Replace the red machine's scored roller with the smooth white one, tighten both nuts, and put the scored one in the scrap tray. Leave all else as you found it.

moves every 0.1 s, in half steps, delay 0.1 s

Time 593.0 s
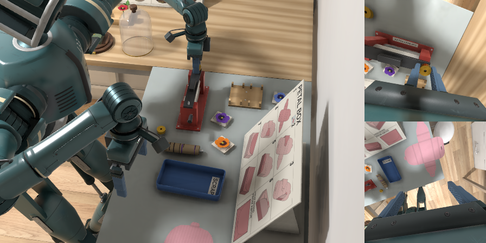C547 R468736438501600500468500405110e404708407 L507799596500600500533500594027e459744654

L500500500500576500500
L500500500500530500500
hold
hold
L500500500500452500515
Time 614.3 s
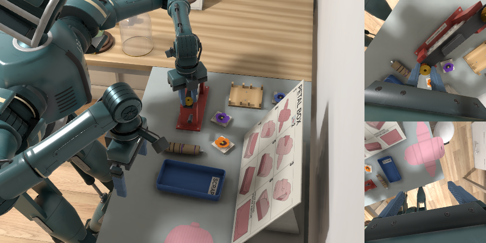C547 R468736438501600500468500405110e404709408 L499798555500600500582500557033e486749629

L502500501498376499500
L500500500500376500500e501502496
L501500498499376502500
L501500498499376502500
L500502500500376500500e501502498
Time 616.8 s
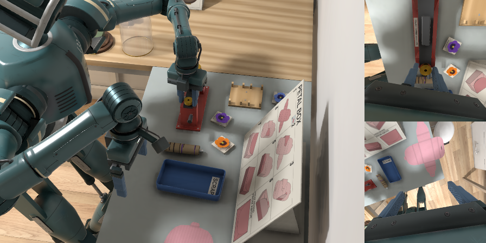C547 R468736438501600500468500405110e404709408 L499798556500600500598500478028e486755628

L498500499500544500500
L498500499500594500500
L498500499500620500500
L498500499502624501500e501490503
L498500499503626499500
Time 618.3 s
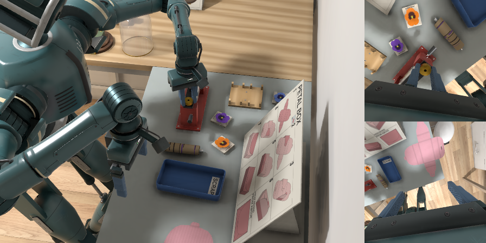C547 R468736438501600500468500405110e404709408 L499798556500600499401500489026e486752629

L498500499503624499500e502490501
L498500499502624501500
L498502499502624501500
L498502499500624500500
L498502499500626500500
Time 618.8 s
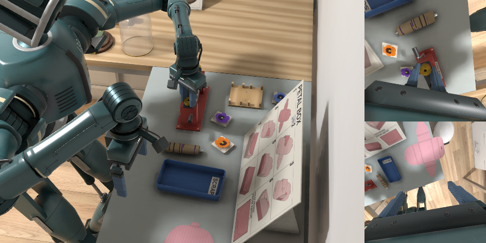C547 R468736438501600500468500405110e404708407 L499798556500600500445500584026e486750629

L498502499502624501500
L498502499503622499500
L497502501503624499500e501490503
L497502501500624500500
L497502501502624501500
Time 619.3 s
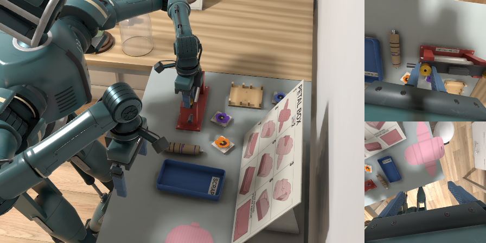C547 R468736438501600500468500405110e404709408 L499798555500600500550500587026e486749629

L497502501502616501500
L497500501502576501500
L497500501500530500500
hold
hold
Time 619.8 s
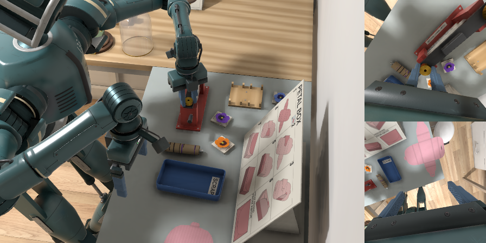C547 R468736438501600500468500405110e404709408 L499798555500600499593500537026e486749629

L500500500500500500500
hold
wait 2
L497500501500450500514
L497500501500402500508
L500500500500378500500
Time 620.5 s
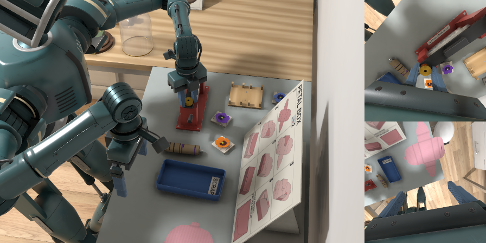C547 R468736438501600500468500405110e404709408 L499798556500600500576500565036e486749629

L500500500499376502500
L500500500499376502500e501502498
L500500500498378499500
L500500500498376499500
L500500500499374502500
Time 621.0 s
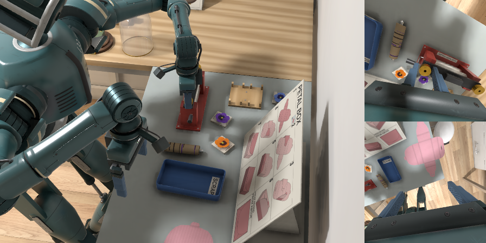C547 R468736438501600500468500405110e404709408 L499798555500600499476501597034e486751629

L500500500499376502500e501500496
L500500500500378500500
L500500500498376499500
L500500500497378501500
L500500500497376501500e499498502
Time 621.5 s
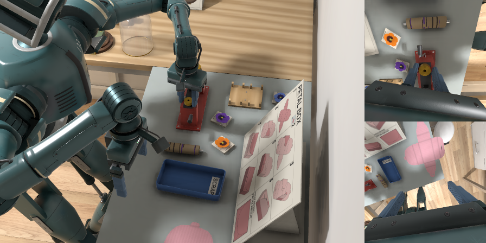C547 R468736438501600500468500405110e404709408 L499798555500600499403500522034e486752629

L500500500499376502500
L500500500500376500500
L500500500499376502500
L500500500499376502500
L500500500499376502500
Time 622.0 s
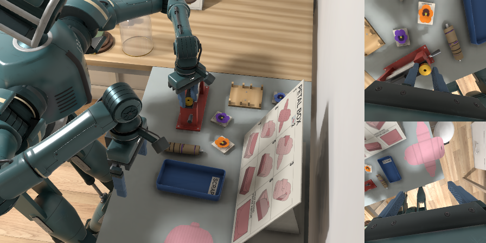C547 R468736438501600500468500405110e404709408 L499798556500600500436500423034e486753629

L501500498498376499500e500500500
L500500500498376499500
L500498500498374499500
L500500500499376502500
L500500500499376502500
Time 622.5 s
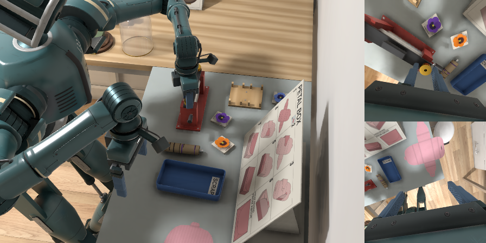C547 R468736438501600500468500405110e404709408 L499798555500600500541500409034e486754629

L500500500499378502500e500500500
L500500500498378499500
L500500500498384499489
L500500500500424500500
L500500500500478500500
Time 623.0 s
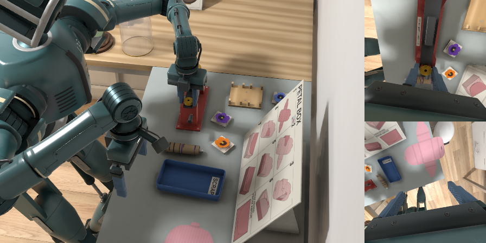C547 R468736438501600500468500405110e404709408 L499798555500600500598500482027e485755628

L498500499500544500500
L498500499500594500500
L498500499502618501500
L498500499503624499500
L498500499503624499500e504486501
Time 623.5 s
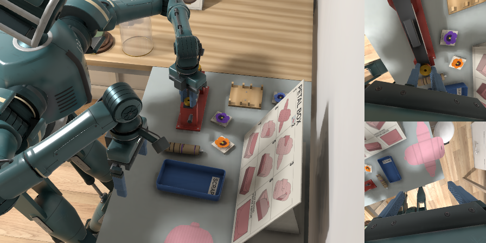C547 R468736438501600500468500405110e404709408 L499798555500600500560500420026e486755628

L498500499502626501500
L498500499502624501500
L498500499502624501500
L498500499502624501500
L498500499502624501500
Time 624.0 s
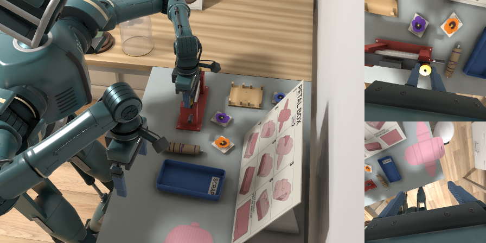C547 R468736438501600500468500405110e404709408 L499798556500600500455500410026e486753629

L498500499501624498500
L498500499501624498500
L498500499503624499500
L498500499503624499500e502488501
L498500499502624501500
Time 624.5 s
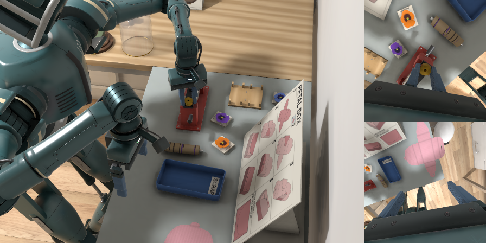C547 R468736438501600500468500405110e404709408 L499798556500600500400500500026e486752629

L498500499502624501500
L498500499503622499500
L498500499501622498500
L498500499500624500500
L498500499502624501500
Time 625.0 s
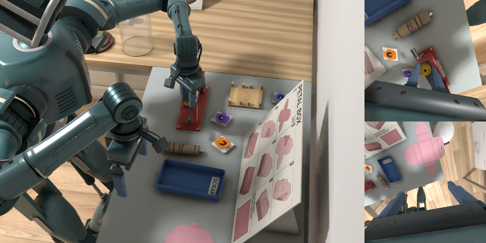C547 R468736438501600500468500405110e404709408 L499798556500600500454500589026e486751629

L498500499502624501500
L498500499502624501500e501492503
L497500501502624501500
L497500501503622499500
L497500501503624499500
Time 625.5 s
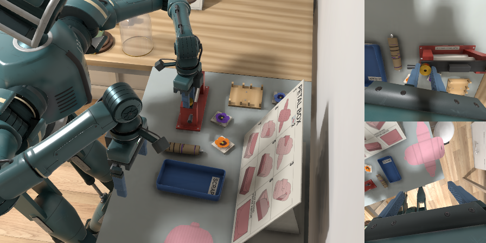C547 R468736438501600500468500405110e404709408 L499798555500600500559500581026e486750629

L497500501502616501500
L497500501500576500500
L497500501500532500500
hold
hold
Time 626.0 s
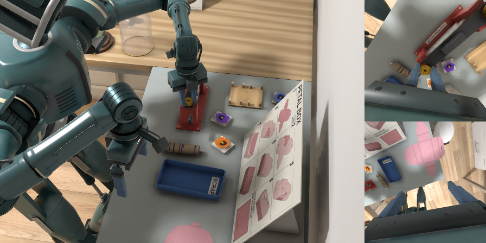C547 R468736438501600500468500405110e404709408 L499798555500600499593500537026e486750629

L497500501500450500514
L497500501500400500508e501498498
L500500500499378502500
L502500501499378502500
L500500500499376502500
